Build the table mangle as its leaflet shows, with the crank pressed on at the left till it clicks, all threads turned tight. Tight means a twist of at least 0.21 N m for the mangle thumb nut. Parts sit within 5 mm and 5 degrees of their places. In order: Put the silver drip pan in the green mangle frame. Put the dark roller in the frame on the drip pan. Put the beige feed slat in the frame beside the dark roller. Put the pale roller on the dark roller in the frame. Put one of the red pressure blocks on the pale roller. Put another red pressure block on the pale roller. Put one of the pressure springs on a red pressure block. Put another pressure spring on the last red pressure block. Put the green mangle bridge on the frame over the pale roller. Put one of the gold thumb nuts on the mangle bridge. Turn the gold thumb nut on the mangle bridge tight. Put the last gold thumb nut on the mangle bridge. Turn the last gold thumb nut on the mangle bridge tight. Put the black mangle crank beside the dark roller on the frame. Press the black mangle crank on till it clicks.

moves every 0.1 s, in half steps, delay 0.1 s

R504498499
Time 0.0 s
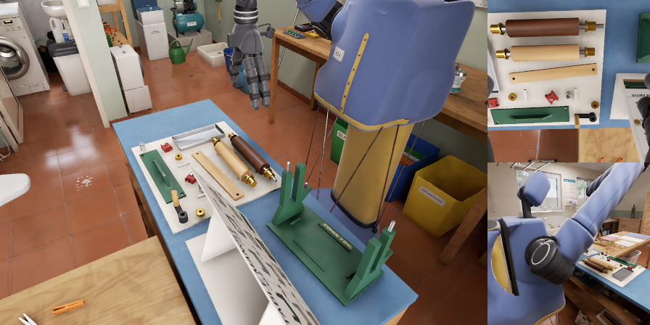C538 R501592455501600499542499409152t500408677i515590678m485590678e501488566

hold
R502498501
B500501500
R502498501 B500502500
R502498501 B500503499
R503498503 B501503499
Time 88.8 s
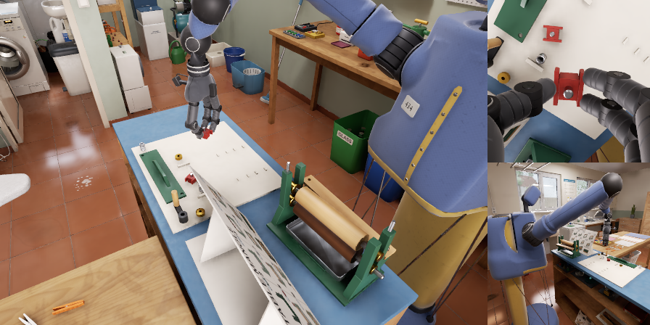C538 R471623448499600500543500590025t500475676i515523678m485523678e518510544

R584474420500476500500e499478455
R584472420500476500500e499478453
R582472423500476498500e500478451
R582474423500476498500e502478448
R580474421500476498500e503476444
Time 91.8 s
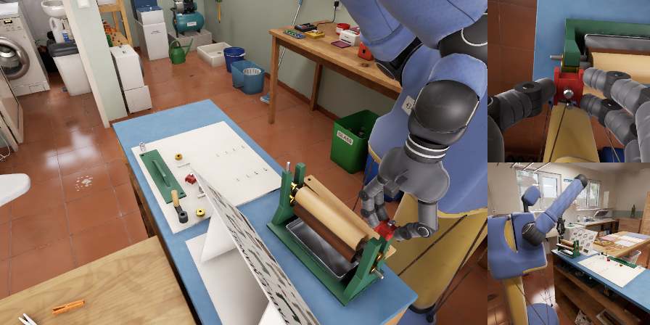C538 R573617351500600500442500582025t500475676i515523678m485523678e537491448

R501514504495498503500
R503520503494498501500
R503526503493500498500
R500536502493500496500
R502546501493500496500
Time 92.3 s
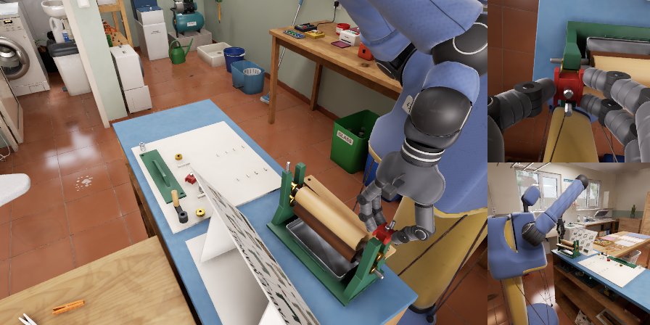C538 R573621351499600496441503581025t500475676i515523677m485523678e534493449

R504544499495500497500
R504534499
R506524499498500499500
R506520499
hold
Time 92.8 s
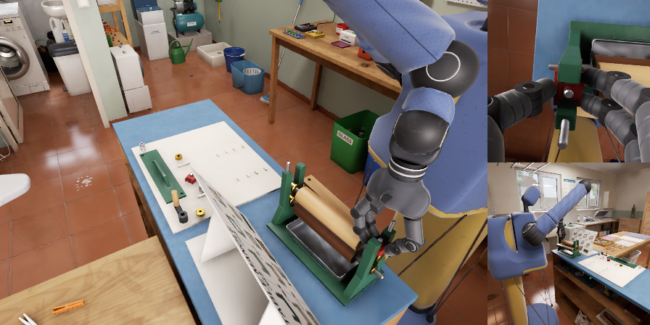C538 R573631351502600492442507581025t500475676i515524678m485523678e528500448

R504504499
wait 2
Rt500513496i500489497m500489497
R506498499t500504499i500496499m500496499
R506496499t500499500i500501500m500501500
R506490499t500498500i500502500m500502500
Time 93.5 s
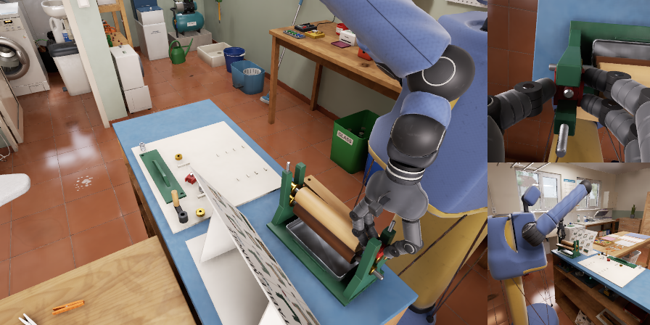C538 R573633351502600492442508581027t500475676i515525678m485524678e527501448

R504470499t500497500i500503500m500503500
R502448500t500497500i500503500m500503500e515470521
R502424500i500503500m500504500
R499408502502498500500t500498500
R481406517502494501500t500498500
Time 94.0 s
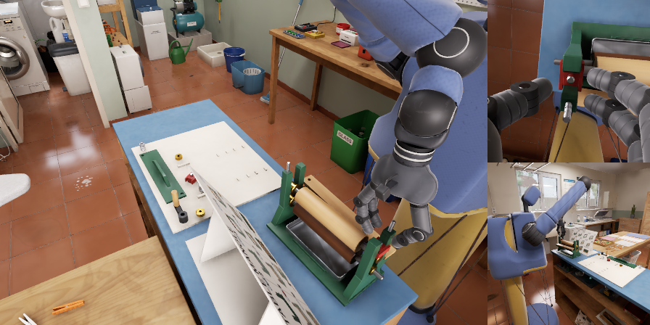C538 R573620352502600492442508581035t500471676i515529678m485529678e530495452

R460412532502490501500i500501500
R438438552502490501500
R423466566502492500500e489484585
R414492572502492500500
R414504570502492501500
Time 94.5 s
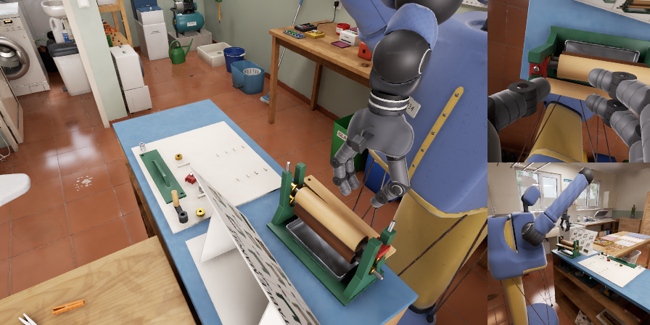C538 R561604362502600493436507576038t500469676i515530678m485530678e532486471

R416514570502492501500
R418518569503492503500
R416520570503492503500e485508567
R418518569502492501500e489508564
R418516569502492501500
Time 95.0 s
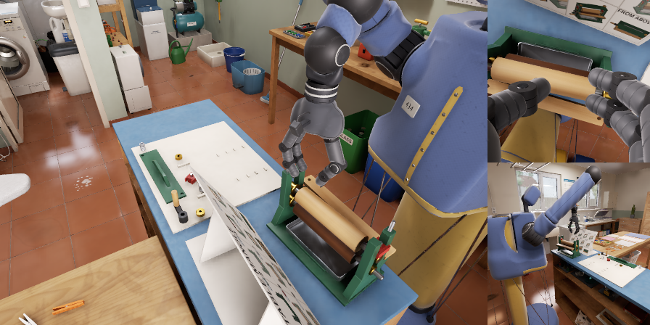C538 R535609383502600494430506571038t500469676i515530678m485530678e526488492

R416518570502490501500
R415518568503490503500
R415518568503492503500
R418518569503492503500e496512550
R418518569502492501500e497512548
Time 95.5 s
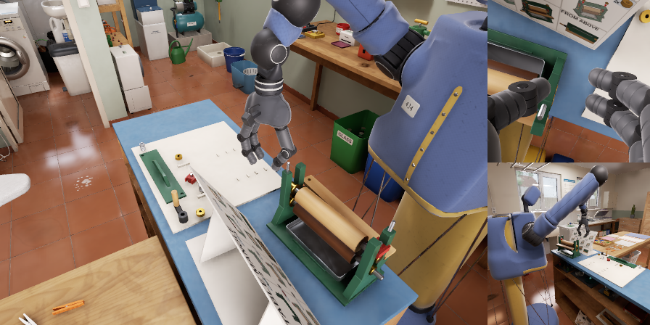C538 R511614402501600495424504565038t500469676i515530678m485530678e522493509

R418516569502490501500
R416518570502490501500
R416518570503492503500
R415518568503492503500
R417518567503492503500e495514530
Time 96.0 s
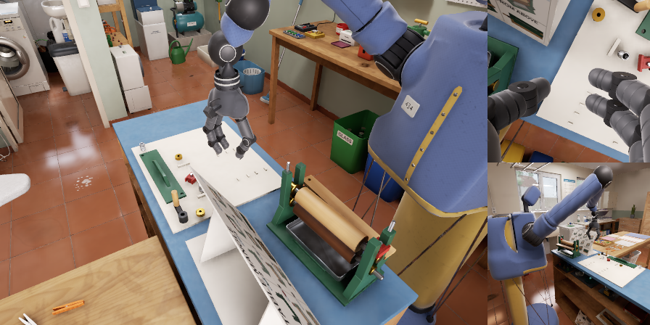C538 R488620421501600497419503558038t500469676i515530678m485530678e521497522

R417520567502492501500e496514526
R417524567502494501500e488526528
R419532567503494503500e472554538
R425546563503492503500e465560533
R432560558502492501500e470552520
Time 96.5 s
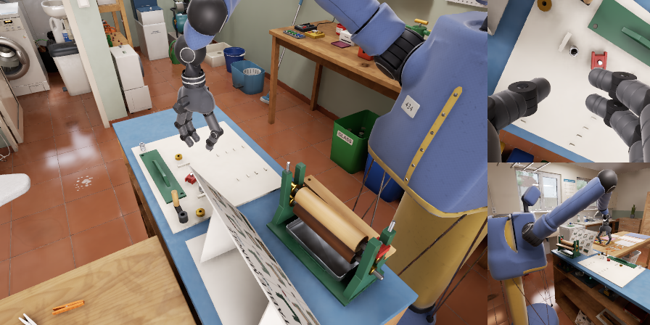C538 R466628439501600498415502553038t500469676i515530678m485530678e518504531

R447578544502492501500e471548507
R463588527503492503500
R482582512501494504500
R497566503e470552505
R504536499500498502500e479540507
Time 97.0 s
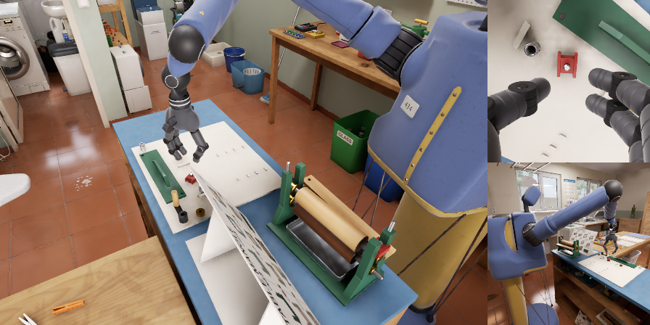C538 R455648448500600499412501547038t500469676i515530678m485530678e511516533

hold
hold
R503496497
hold
hold
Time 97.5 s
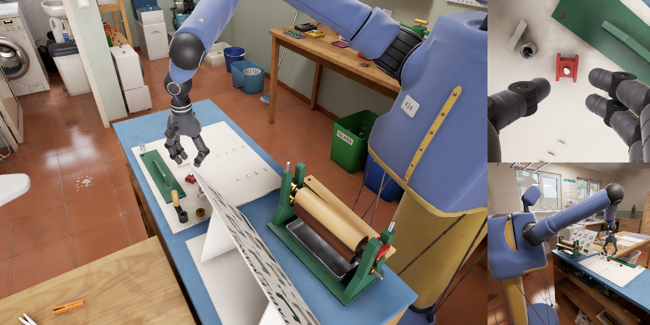C538 R455652448500600500411500546038t500469676i515530678m485530678e508520534

R503516495500502500500
R504534493
R504546493
R504548493
R505544495
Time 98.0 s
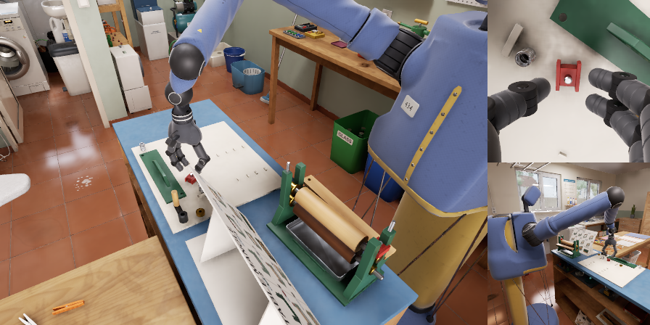C538 R455660447500600500412500547038t500469676i515530678m485530678e506524533

R503536497
R504526499
R504518499
R502508500
hold
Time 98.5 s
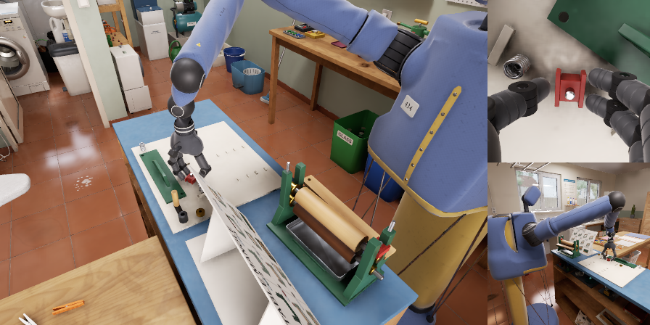C538 R455668447500600500412500547038t500469676i515530678m485530678e503530532

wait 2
Rt500504501i500495500m500495500
hold
Rt500504500i500495500m500495500
Rt500506500i500495500m500495500
Rt500506500i500495500m500494500
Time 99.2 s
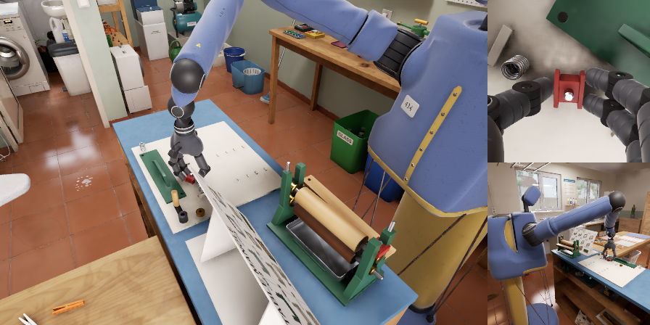C538 R455668447500600500412500547031t500472677i515526678m485526678e503530532

Rt500504499i500497499m500497499
Rt500510496i500492497m500492497
Rt500517493i500486495m500486495
R503488497t500519492i500485495m500485495
R504472499t500520492i500484494m500484494
R504448499500506500500i500484495e513474501
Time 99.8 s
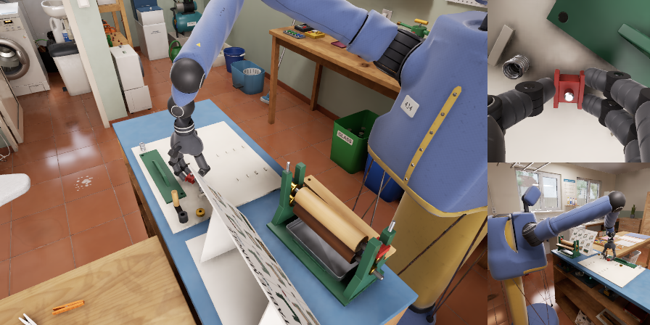C538 R455667447500600500412500547025t500476676i515524678m485524678e503530532

R504426499500514500500t500519493
R507412496502530500500
R515412492502550500500
R525418486500564500500
R535424481500568500500
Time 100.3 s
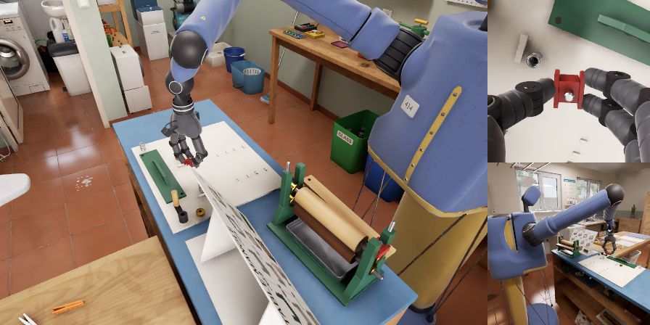C538 R457648446500600500428500570025t500476676i515524678m485524678e508521535

R546430477502568500500
R553436471502568500500e510480498
R558440468500568500500e509480496
R564444466500568500500
R570448465500568500500e508482492
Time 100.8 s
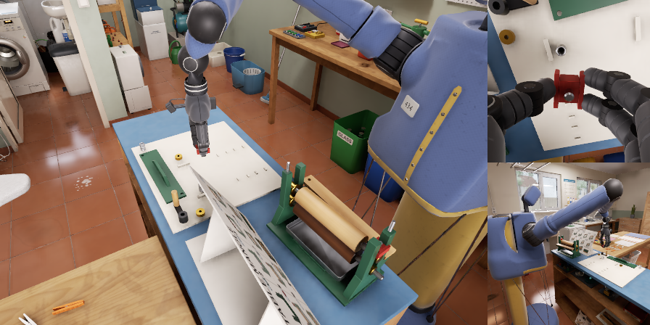C538 R470631439499600499483500598025t500476676i515524678m485524678e512515537

R573450462502568500500e520460481
R573452462500568498500e521458476
R571456462500568498500e513474485
R566460466500568498500e515470484
R564464466500570500500e522460478
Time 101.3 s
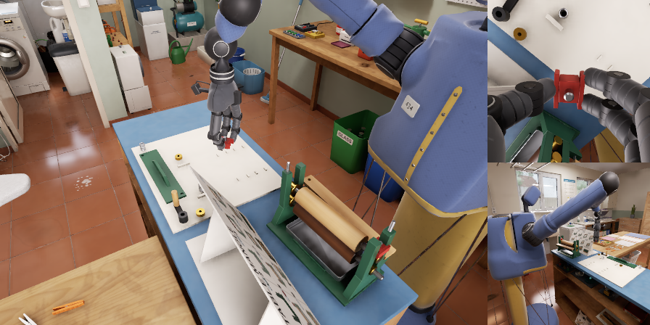C538 R488619430499600500543500590025t500476676i515524678m485524678e516507533

R564462466500570500500e518468479
R566462466500568498500e507486486
R564460466500568498500e506486484
R564462466500568500500e523462478
R568462465500568500500e527460475
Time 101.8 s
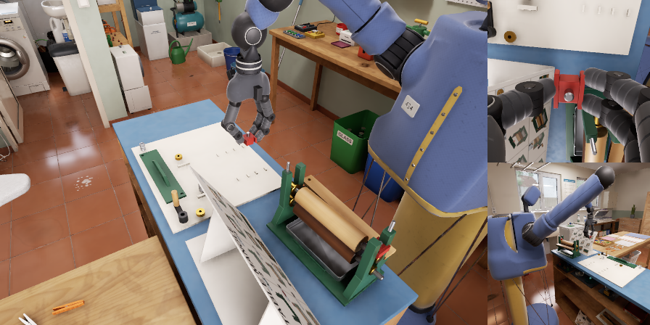C538 R503611423500600500585500552025t500476676i515524678m485524678e521499528

R575460461500568500500e517474477
R573464462500568498500e505488478
R567470463500570498500e501494477
R562480467500568498500e495500479
R558490470498568500500e491506478
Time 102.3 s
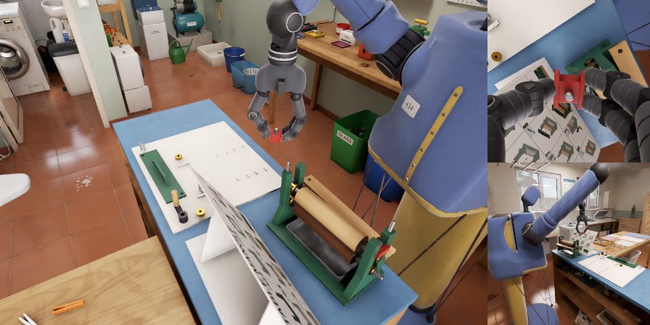C538 R522602412500600500599500486025t500476676i515524678m485524678e526491521

R551502473498568500500e487510479
R544516477500568498500e480518478
R535532481500568498500e472528478
R525550486500566500500e464538480
R517560492500552500500e465540484
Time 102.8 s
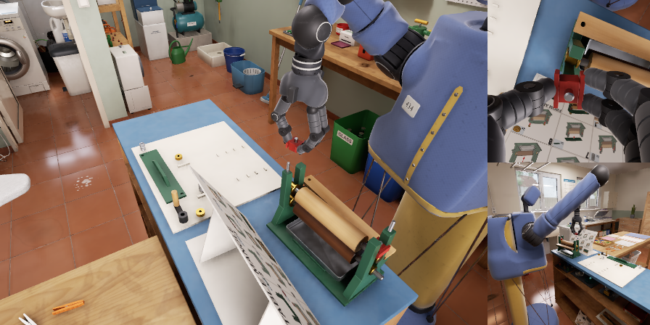C538 R533606407500600500572500431025t500476676i515524678m485524678e522493513

R509560496500530500500e468538487
R504542499498512500500e476530495
R504520499e486518503
Re496508507
hold
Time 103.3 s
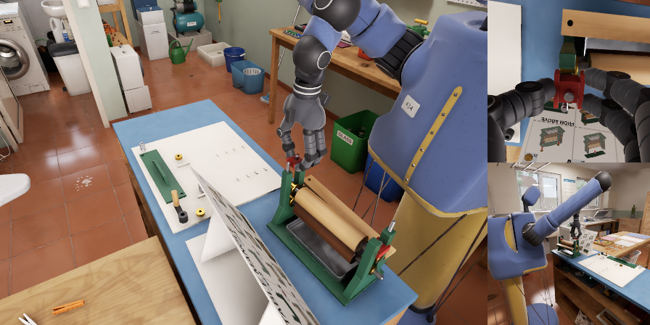C538 R534618406500600500557500418025t500476676i515524678m485524678e516501509

hold
R500504500502500500500
R499514502504500499500
R500520502504500501500
R502524500507500504500
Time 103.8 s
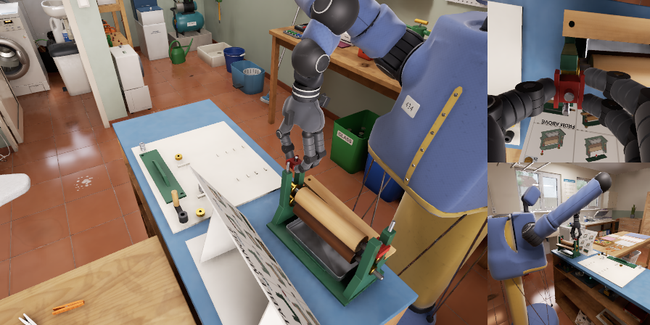C538 R534620406500600501557501418025t500476676i515524678m485524678e515502509

R504536499507500504500
R505544497505500505500
R504540499503500503500e488516474
R504530499502500501500e491510481
R504522499
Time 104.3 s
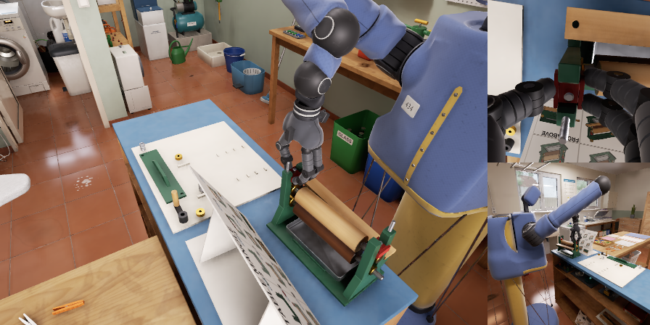C538 R534630407497600506557506418025t500476676i515524678m485524678e513505501

R504518499
R502508500
hold
R503496497500500502500
hold
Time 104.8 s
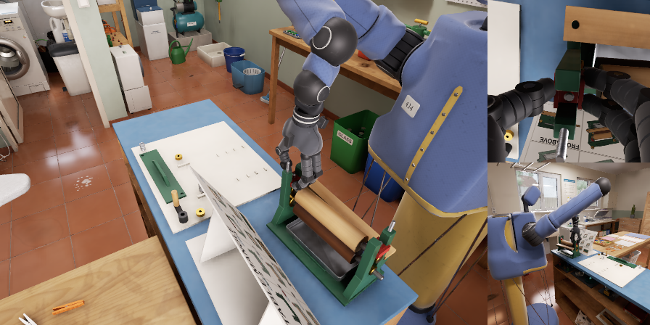C538 R534633407497600506557507418025t500476676i515524678m485524678e511506499

hold
Rt500514495i500488496m500488496
R502496500t500505499i500496499m500496499
R502494500t500499500i500501500m500501500
R502488500t500498500i500502500m500502500
R502472500t500497500i500503500m500503500
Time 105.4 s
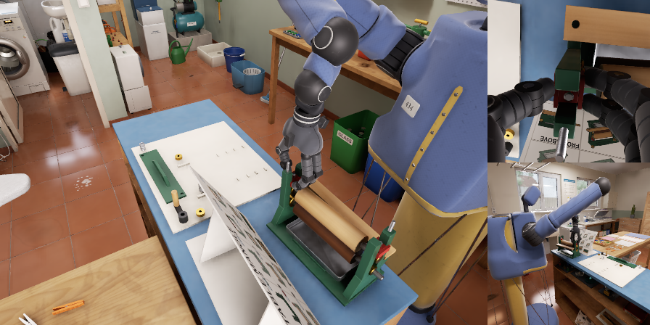C538 R534633407497600506557507418028t500474677i515525678m485525678e512506499

R504452499t500496500i500504500m500504500
R504428499500502500500t500496500i500504500e526464525
R500412500500506500500e534456531
R484404510500518500500e535460543
R464410523500528500500t500499500e534464556
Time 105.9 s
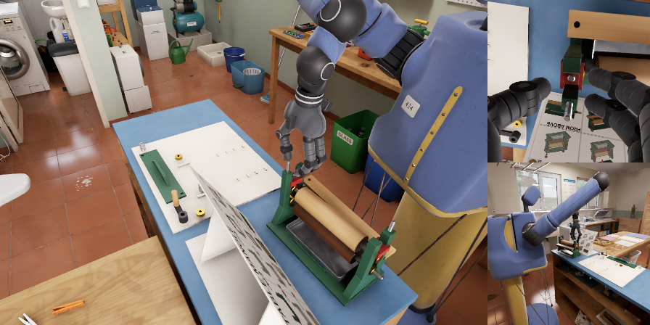C538 R534619407497600506556507417037t500469677i515529678m485529678e517498504

R439432537498532500500e548452564
R421460550499532502500e560442560
R413480556499530502500e541468558
R411496558499526502500e509502555
R409508559499526502500e490524554
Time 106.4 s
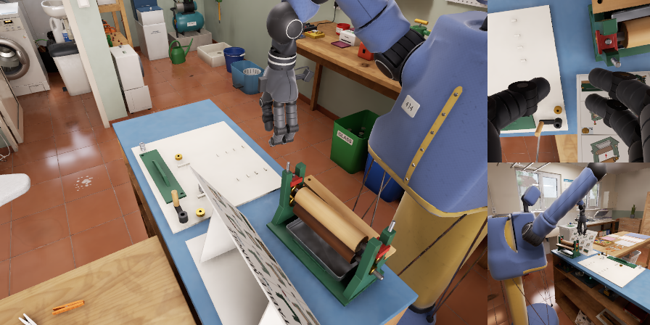C538 R517604418498600505532506405038t500469677i515530678m485530678e529487519

R409514559499526502500e485530549
R411516558500528502500e484532545
R411516558500528502500e485530541
R411516558499530504500e486530536
R411516558499530504500e484532535
